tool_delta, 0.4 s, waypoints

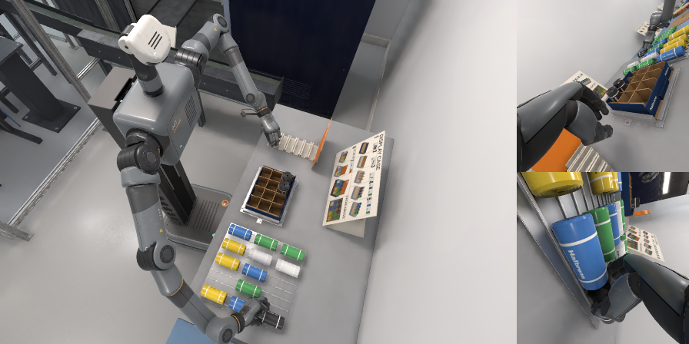R 37 1247 38, 61 76 -24, 36 1 93, 41, tips 16 19 123, 26 76 124, 6 76 124, -13 40 62. L 87 1147 792, 22 91 -36, -46 42 78, 20, tips 17 -29 123, 25 -65 124, 6 -65 124, -13 -40 66. Base. Camera 1275, 2 88 48, 100 -2 0

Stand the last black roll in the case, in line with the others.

R485502481498499504485t504534490i499482496m500483495r500500496 L500500500t500500500i500500500m500500500r500500500
